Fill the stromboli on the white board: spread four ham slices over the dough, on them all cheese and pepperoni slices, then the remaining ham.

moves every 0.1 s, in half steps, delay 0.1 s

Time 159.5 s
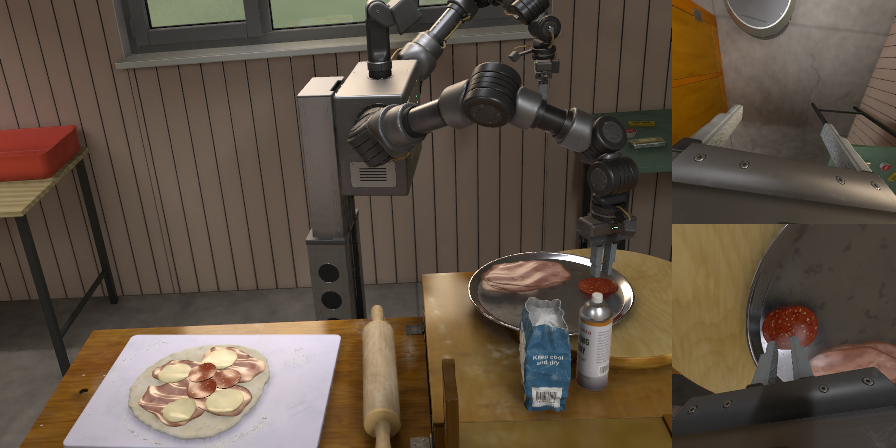C525 R621704594494600498407494464018e567607611 L637669790500600500520500598110e600590840

hold
R500500500
R502502499
R503504497
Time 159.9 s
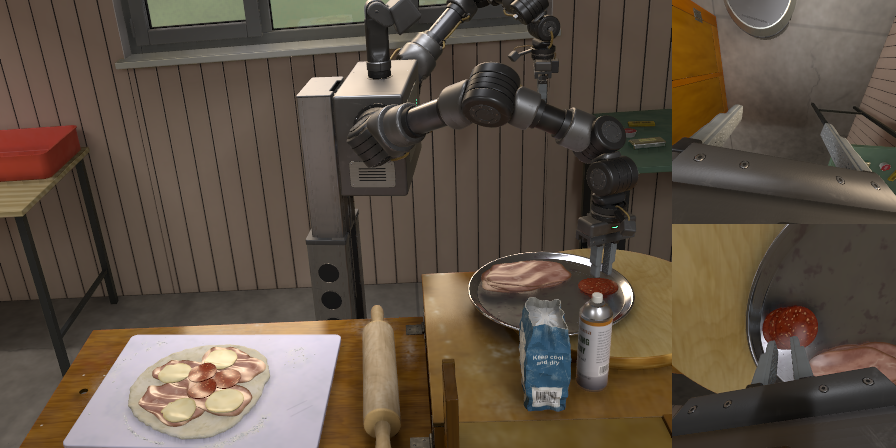C525 R621703594495600498407494464018e567607611 L637669790500600500520500598110e600590840

R503506492
R502506490
R503508492499500498500
R503508492
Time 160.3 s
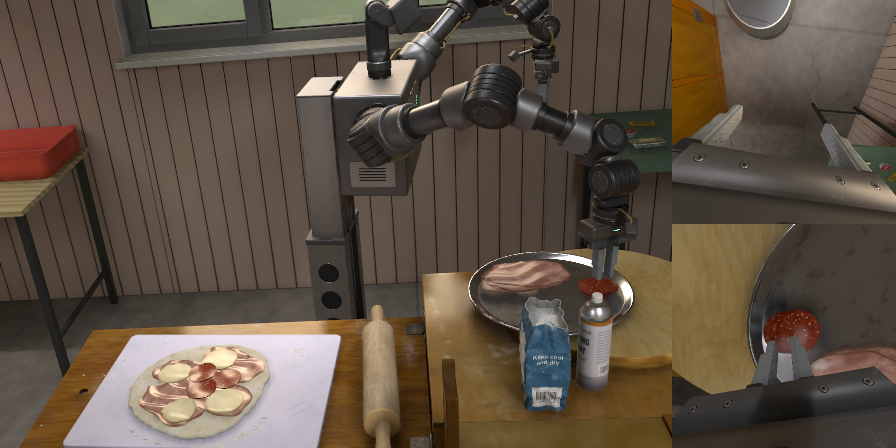C525 R622704592495600498407495464018e568608611 L637669790500600500520500598110e600590840

R504510494
R503512497
R500512500
R500512500
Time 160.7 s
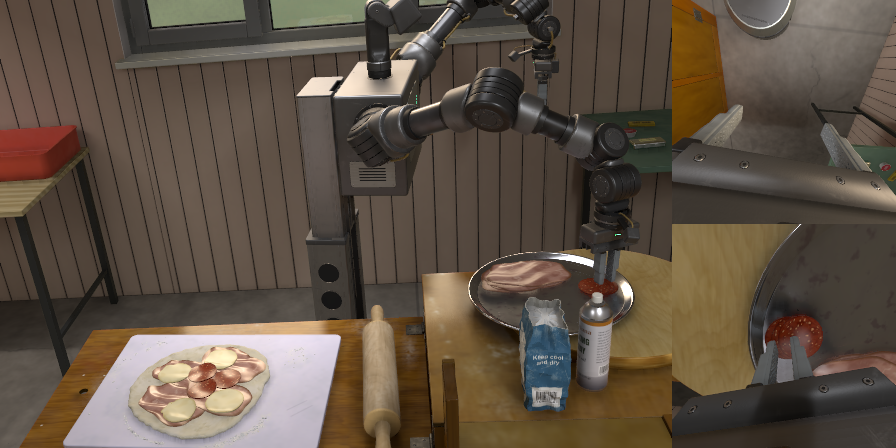C525 R622707592495600498407495464018e569610610 L637669790500600500520500598110e600590840

R500512500
R500514500
R500500500
hold
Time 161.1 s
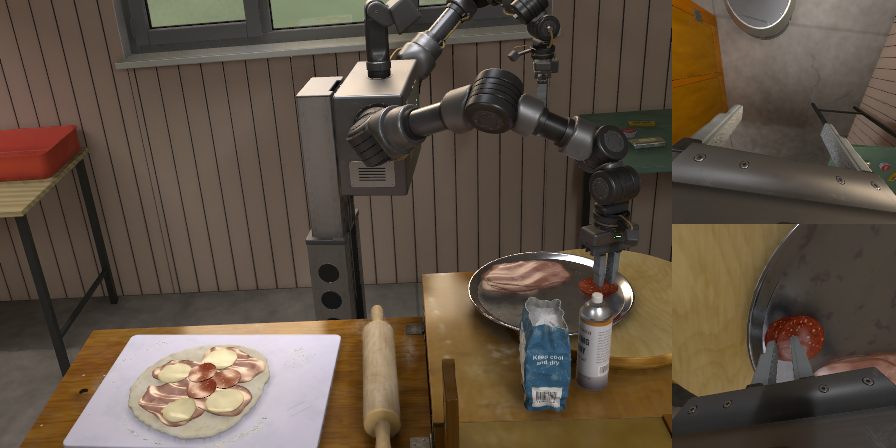C525 R622708592496600497407495464018e569610610 L637669790500600500520500598110e600590840

hold
hold
hold
hold
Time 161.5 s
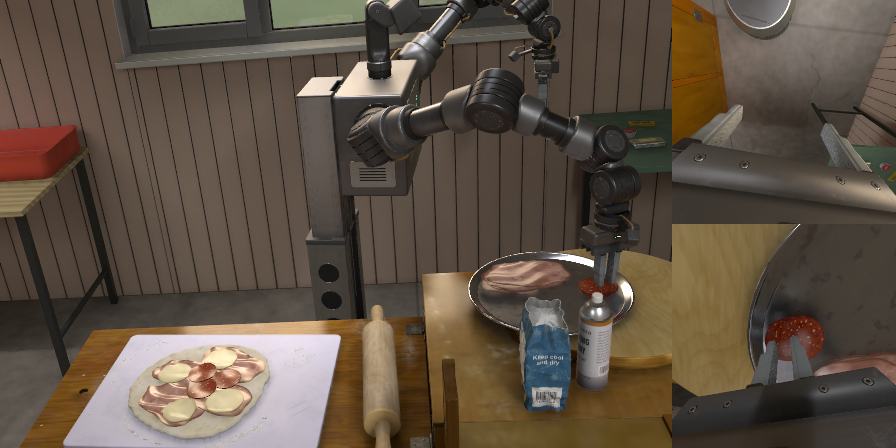C525 R623707592495600498407495464018e569610610 L637669790500600500520500598110e600590840

R500502500
R497506499
R492506497
R488504497500500500481
R490504496
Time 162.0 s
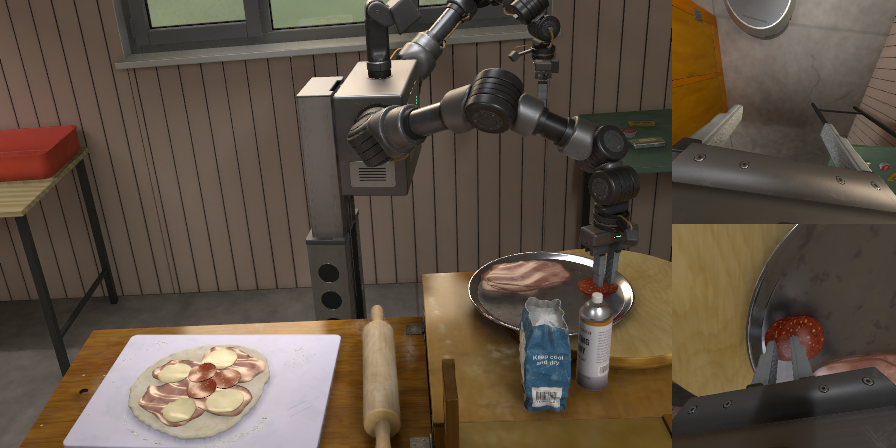C525 R622708591496600498407495464018e568610610 L637669790500600500520500598110e600590840

hold
hold
hold
R499496498
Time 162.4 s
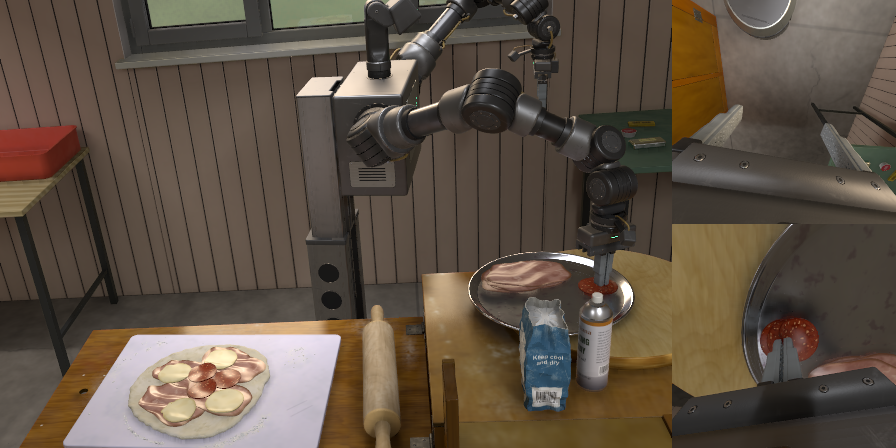C525 R621707591496600498407495464002e567610609 L637669790500600500520500598110e600590840

R499484498
R499472498
R499466498
R498476501
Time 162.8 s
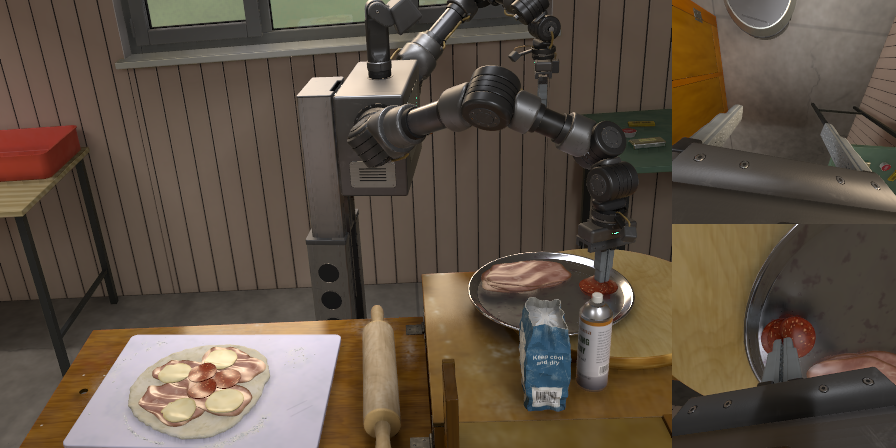C525 R621704591496600498407495464001e567608610 L637669790500600500520500598110e600590840

R498488501
hold
hold
hold
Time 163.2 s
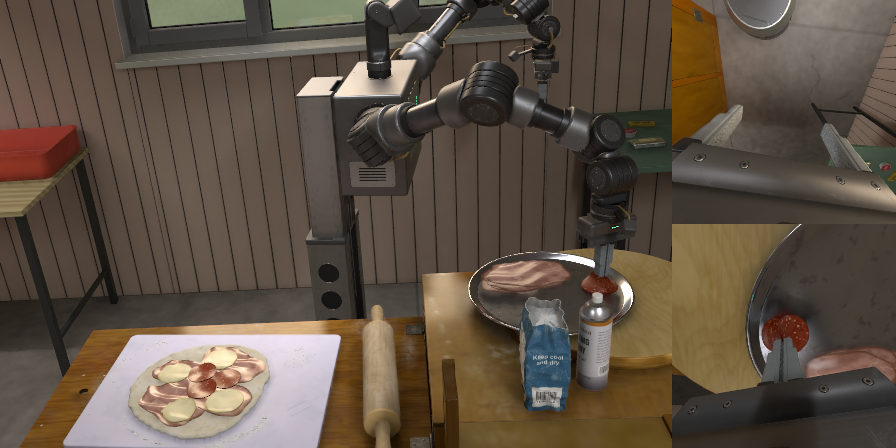C525 R621702591496600498407495464001e566606610 L637669790500600500520500598110e600590840

hold
R495480498502500499500
R486458497501500497500
R465426489502500495500
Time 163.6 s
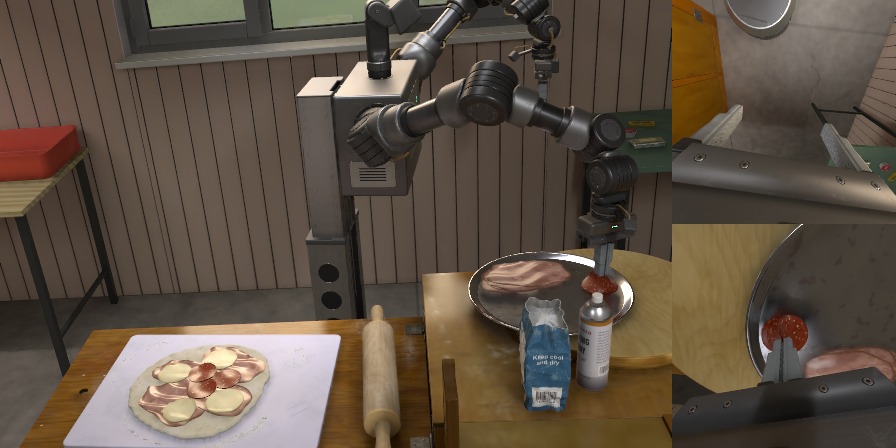C525 R620700591496600498407495464001e566606610 L637669790500600500520500598110e600590840

R438410481504500494500e413452469
R396432466504504494500e381466446
R362472456503508497500e360488431
R342508450502514499500
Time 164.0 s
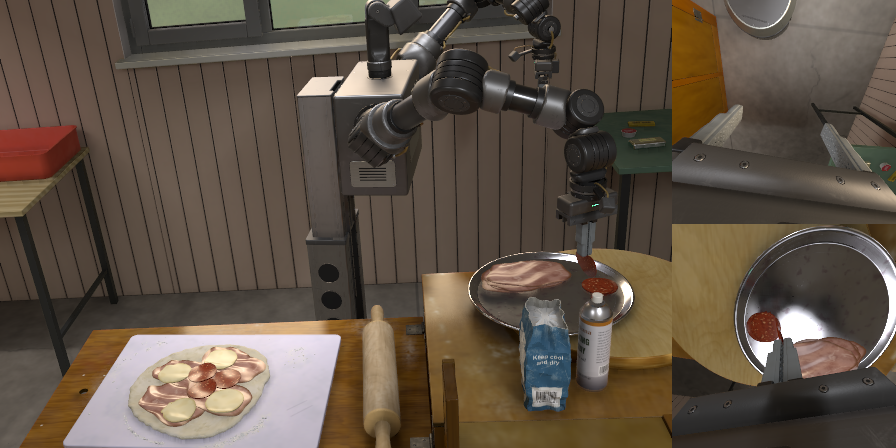C525 R606686586500600500406500465001e551598605 L637669790500600500520500598110e600590840

R341518448501518502500
R341522452501524502500e352524454
R341520459499528503500e351530466
R341522468499532503500e356522483
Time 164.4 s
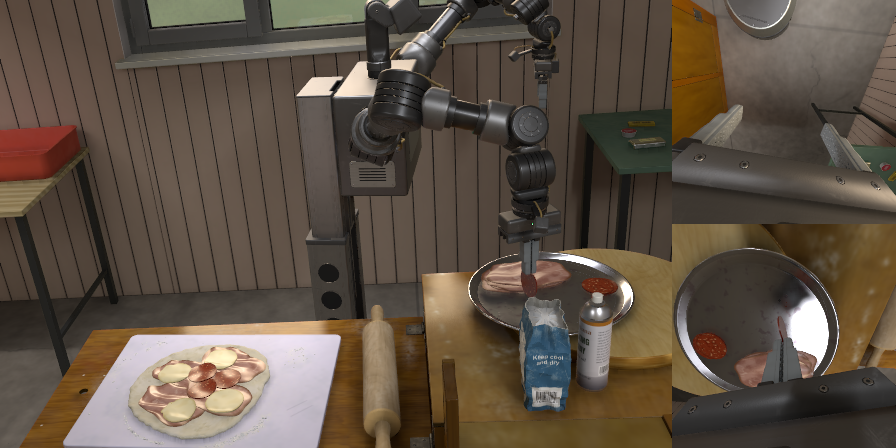C525 R576689576501600501403501477001e521600593 L637669790500600500520500598110e600590840

R340522472499534503500e363514500
R342524476501534502500e369506514
R341524478501534502500e371506524
R339526484499534503500e379496536
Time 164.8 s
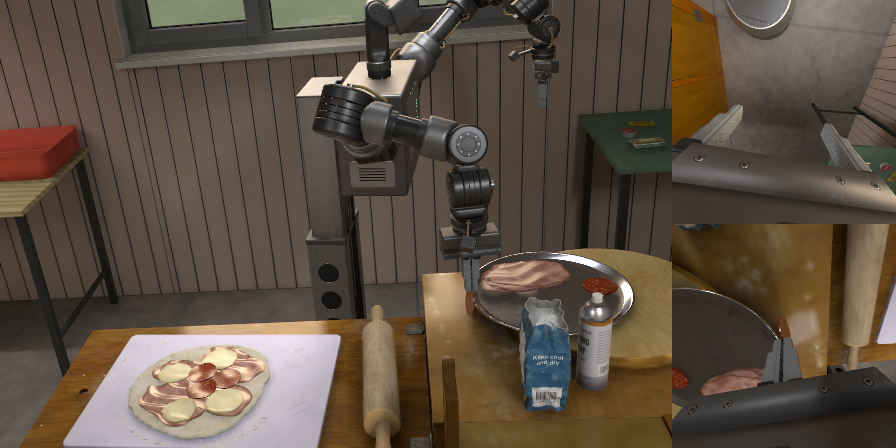C525 R546694571501600500400501498001e494604591 L637669790500600500520500598110e600590840

R334526488499532503500
R330528494499528503500
R331528500500524500500
R333530506500518500500
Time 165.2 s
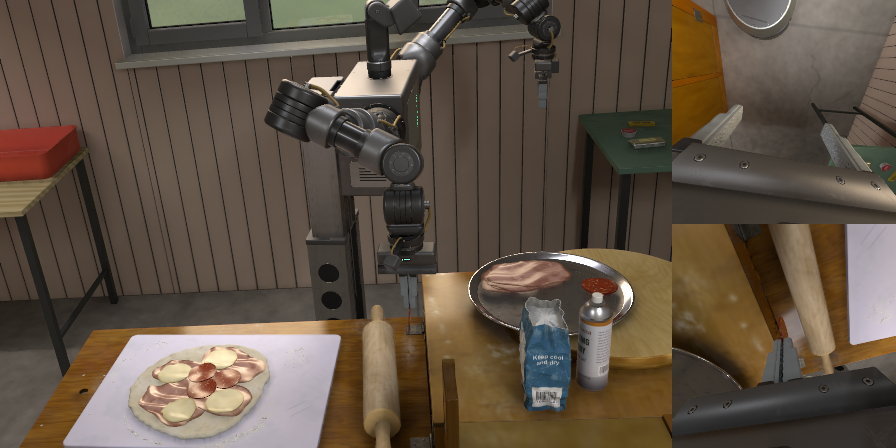C525 R515699569500600500402500518001e472603599 L637669790500600500520500598110e600590840

R333532510500512500500
R335534516
R335532520
R337534526e430510565
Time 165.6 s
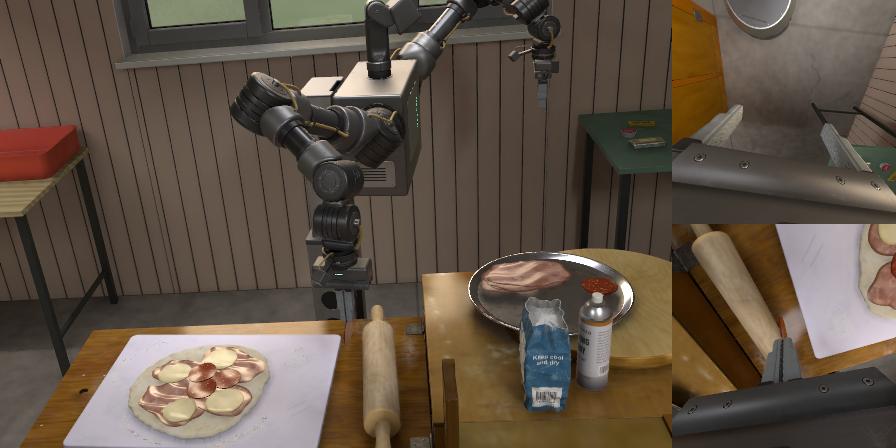C525 R484706571501600500403501525001e454602612 L637669790500600500520500598110e600590840

R336534528e433516563
R340542529e440526554
R345550529e449532543
R366566527e454544530
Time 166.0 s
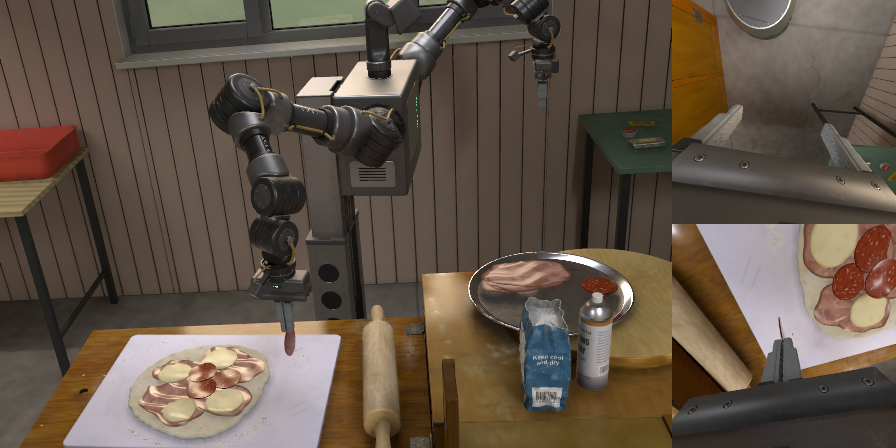C525 R453713576501600500403501525001e441605624 L637669790500600500520500598110e600590840

R387576526e462552518
R407578522e467558510
R421570518e473556507
R437556516
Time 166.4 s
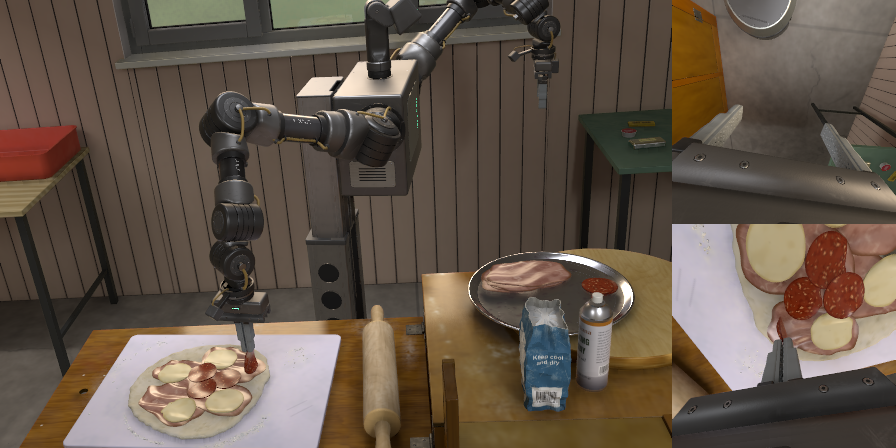C525 R432727581501600500403501525001e433615628 L637669790500600500520500598110e600590840

R453542513499500503517
R471524508
hold
hold
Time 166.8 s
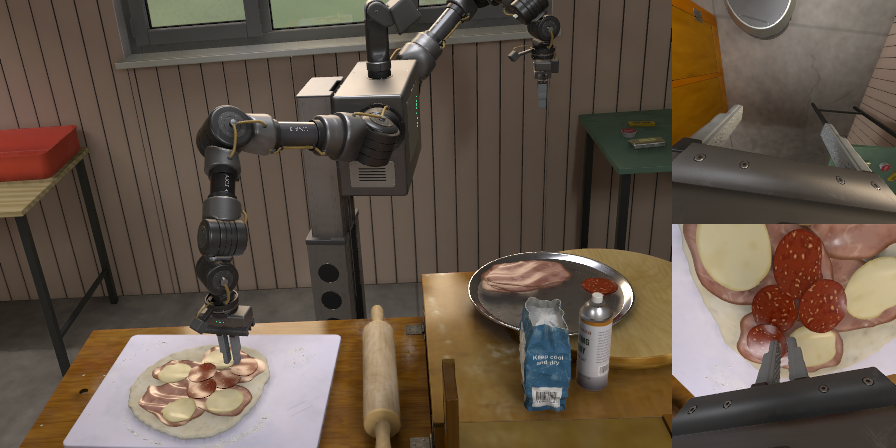C525 R423735583500600500403500525017e430622629 L637669790500600500520500598110e600590840

hold
hold
R508482499
R520460496
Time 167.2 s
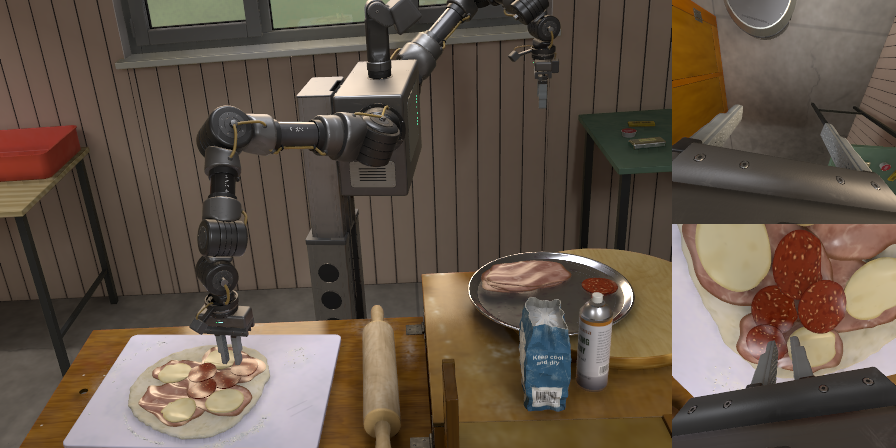C525 R423734583500600500403500525018e430622629 L637669790500600500520500598110e600590840

R548432490
R578414484e543418488
R618418476
R645432469502496499500
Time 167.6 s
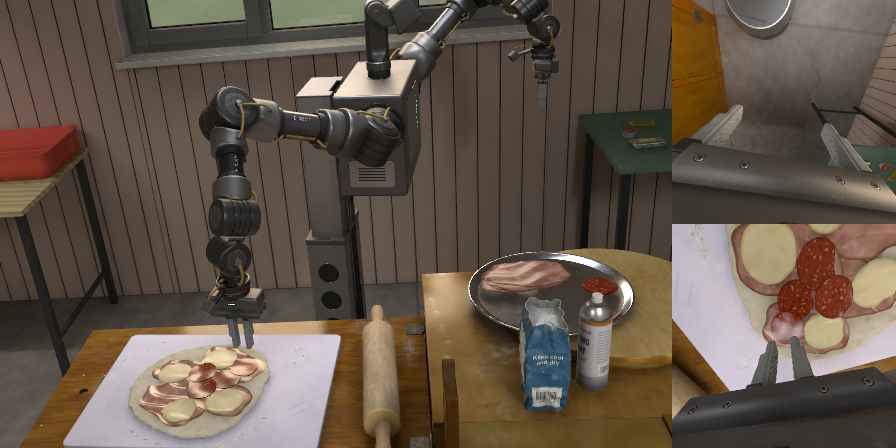C525 R433721581500600500403500525018e433612629 L637669790500600500520500598110e600590840

R665444463502488499500
R663446464500480500500
R666450466499474498500e563472449
R666450471499468498500e562484447
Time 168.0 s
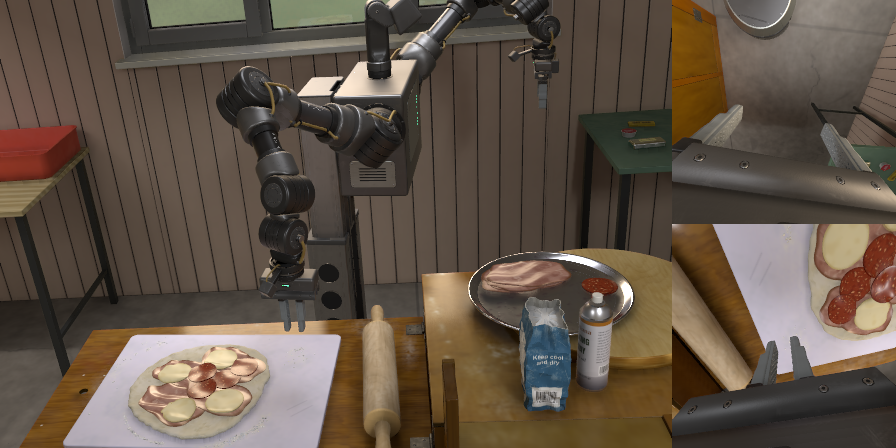C525 R464710574499600500401499516018e446601621 L637669790500600500520500598110e600590840

R667452475501462497500e570488444
R668454481502458499500e580488442
R671460488502456499500
R673464494500454500500
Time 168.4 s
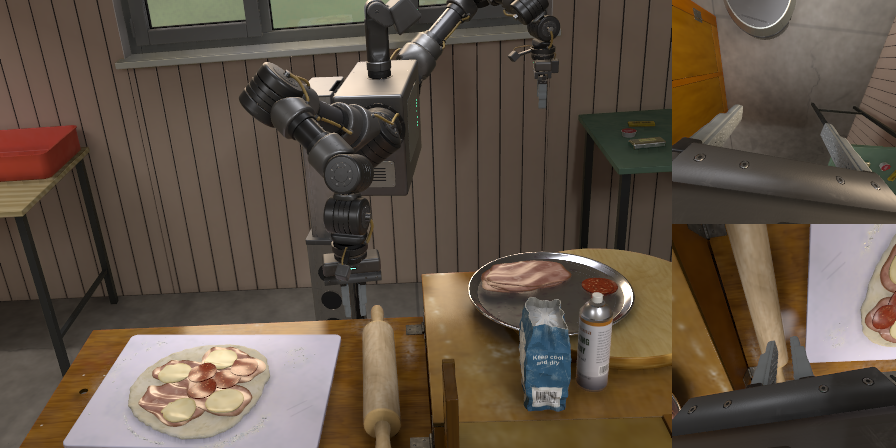C525 R496701570499600500400499491018e459597611 L637669790500600500520500598110e600590840

R675470502499452498500
R677474507499450498500
R675478517499450498500
R675482523501452497500
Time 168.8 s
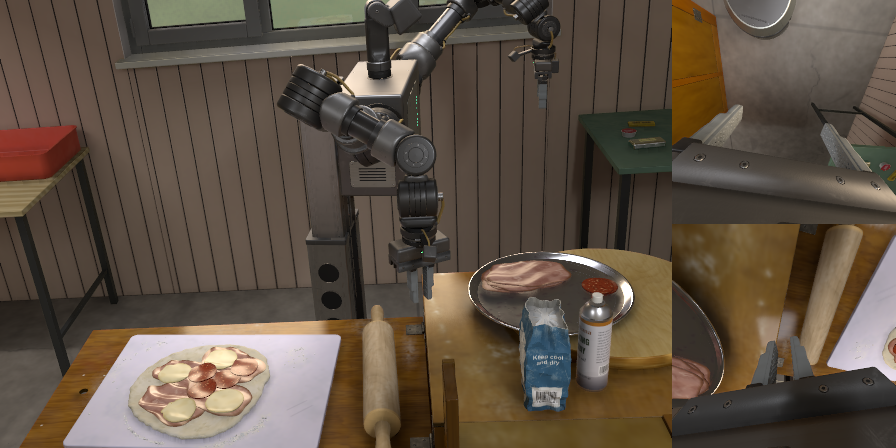C525 R529695570499600500408499460018e479597600 L637669790500600500520500598110e600590840

R674486531501456497500e634498473
R673490535499458498500e648488489
R671494545499462498500e655482506
R673498550499466498500
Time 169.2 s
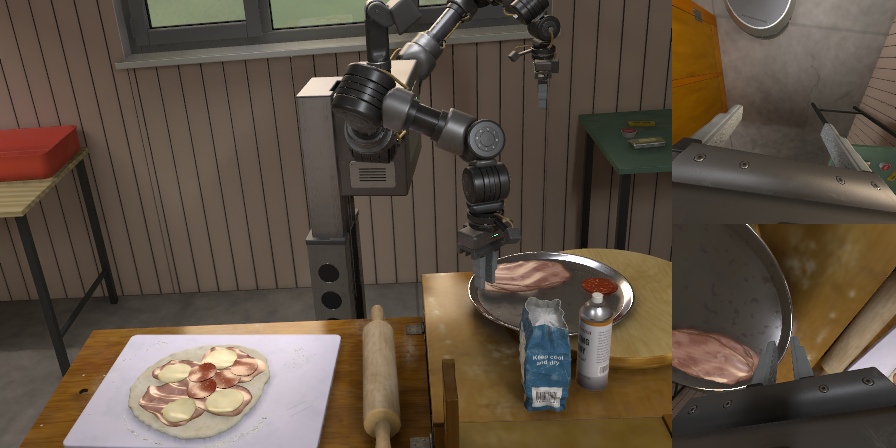C525 R562693576499600500424499435018e504597594 L637669790500600500520500598110e600590840

R672502557499474498500
R668506559499480498500
R654510556499488498500
R638516550497494499500e623532535
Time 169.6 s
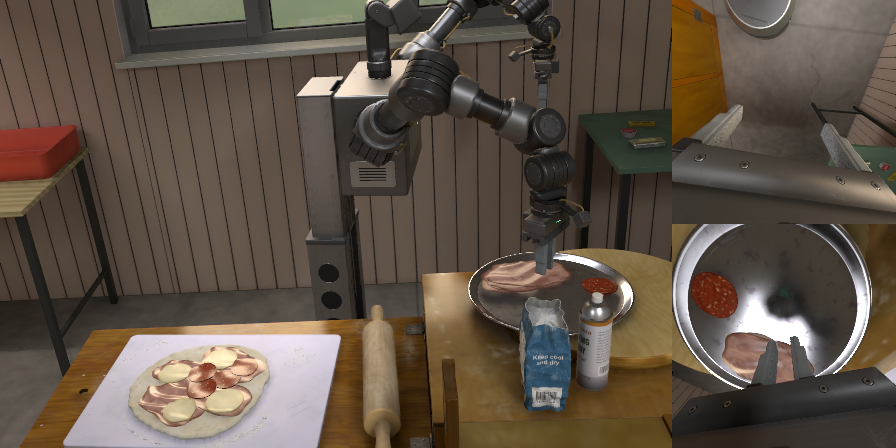C525 R593694587498600500436499423018e535595599 L637669790500600500520500598110e600590840

R618528543496498500500e608544530
R602538535494500501500
R576540526
R554532519496500502500e558532523
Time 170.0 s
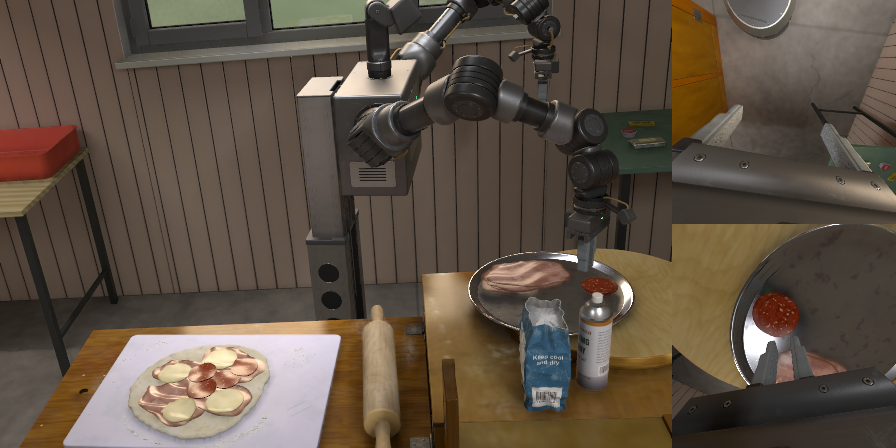C525 R615700595497600497437496423018e558602607 L637669790500600500520500598110e600590840

R528518510
hold
hold
hold
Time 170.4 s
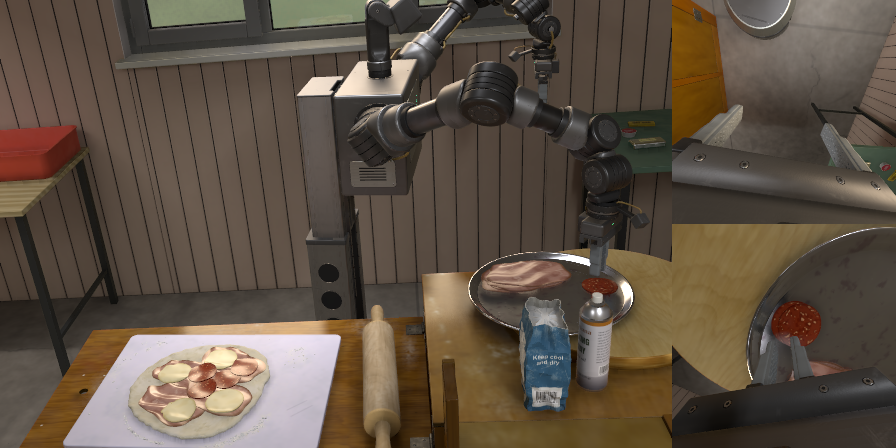C525 R620704597496600496437495423018e566606610 L637669790500600500520500598110e600590840

hold
R502500499
R505504496
R506506493
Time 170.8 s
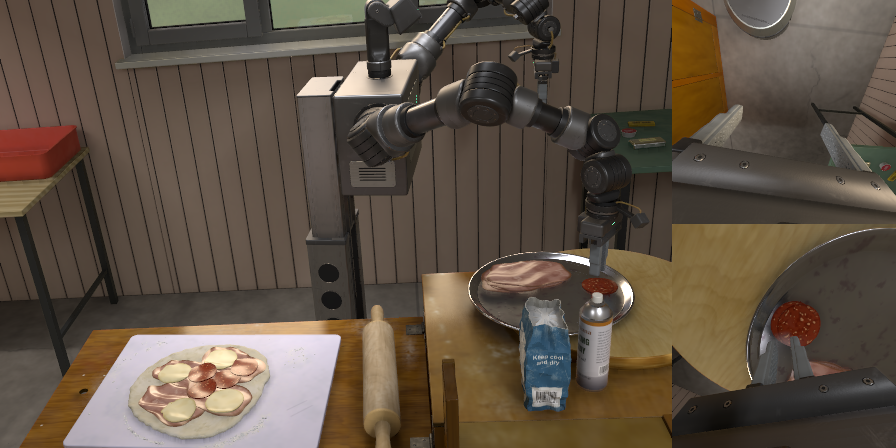C525 R621704597496600496437495423018e566606610 L637669790500600500520500598110e600590840

R505506491499500498500
R505506491
R505506491
R506508493
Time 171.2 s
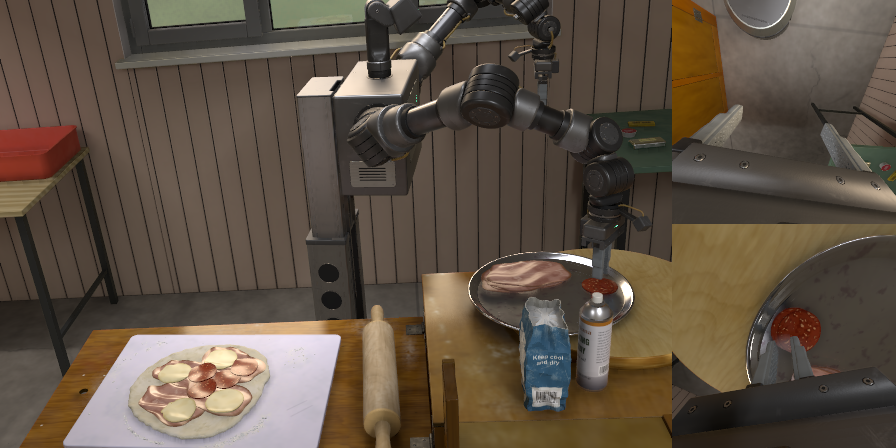C525 R622705596497600496437495423018e566607610 L637669790500600500520500598110e600590840

R505510496
R502512499
R500512500
R500512500
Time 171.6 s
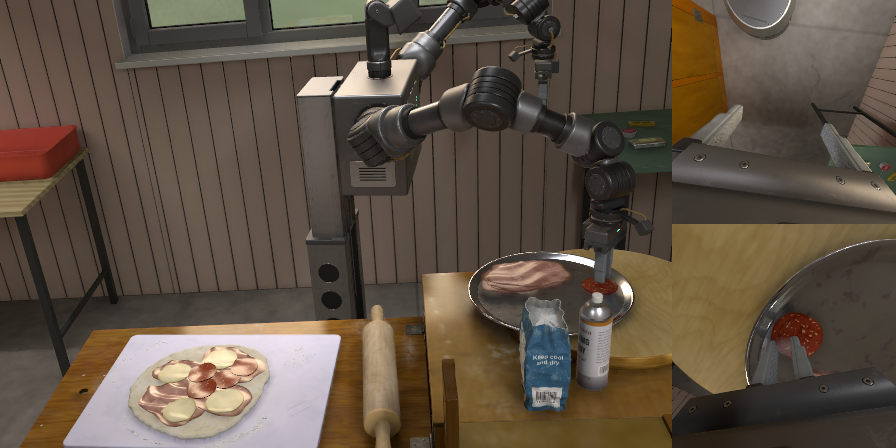C525 R622707595497600496437495423018e567609610 L637669790500600500520500598110e600590840

R500512500
R500500500
hold
hold
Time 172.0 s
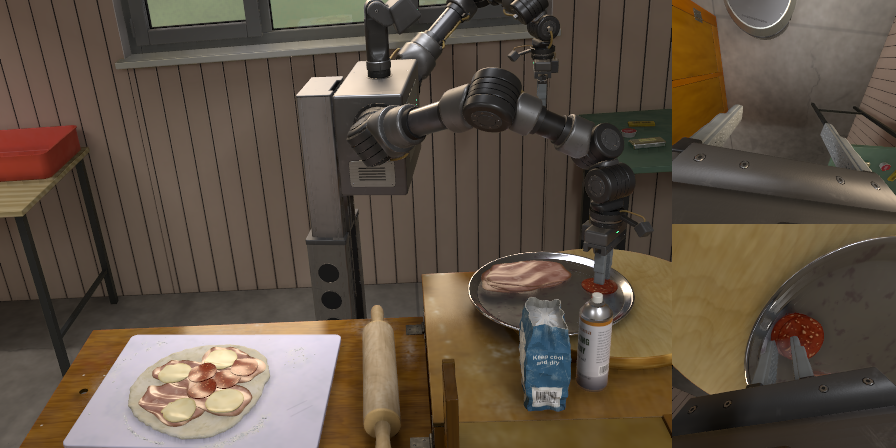C525 R622708595497600496437495423018e568610610 L637669790500600500520500598110e600590840

hold
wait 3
R500504500
R497506499
R496506495
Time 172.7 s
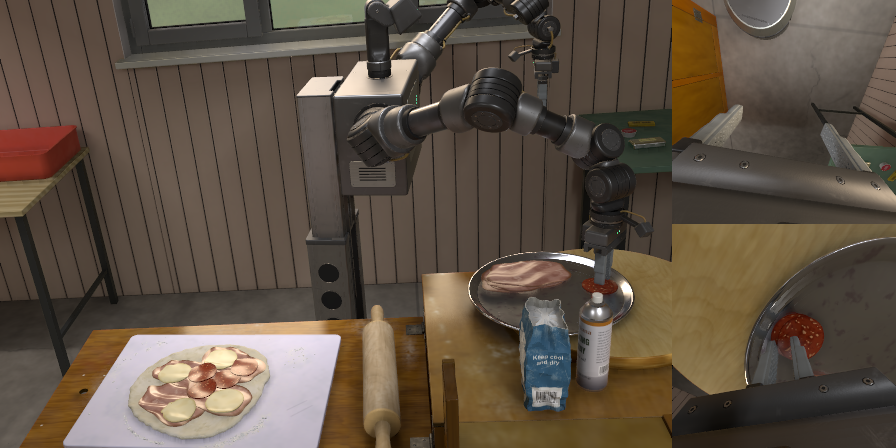C525 R622708595497600496437495423019e568609610 L637669790500600500520500598110e600590840

R492506491500500500481
R492506491
hold
hold
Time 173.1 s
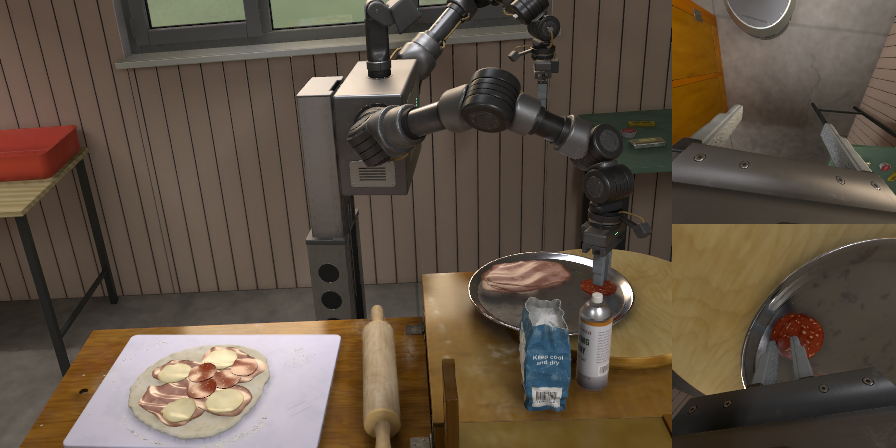C525 R621708594497600496437495423018e567609609 L637669790500600500520500598110e600590840

hold
hold
hold
hold
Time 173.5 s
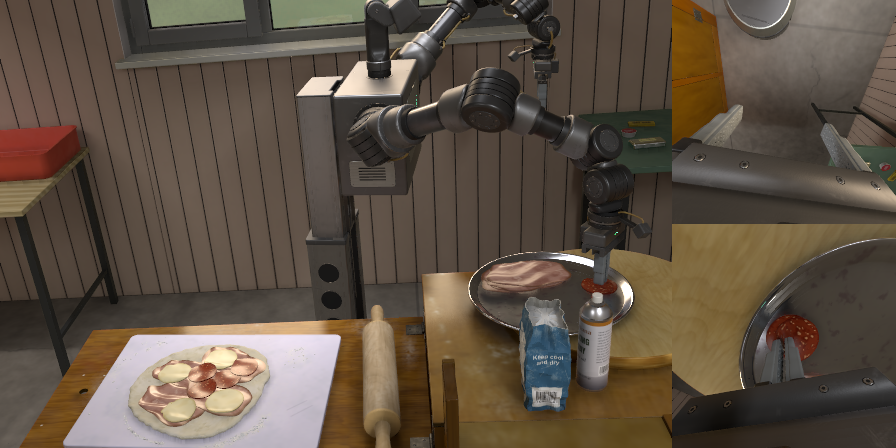C525 R621708594497600495437495423002e567609609 L637669790500600500520500598110e600590840

R500506500
R500496500
R500484500
R501474497
R499468498
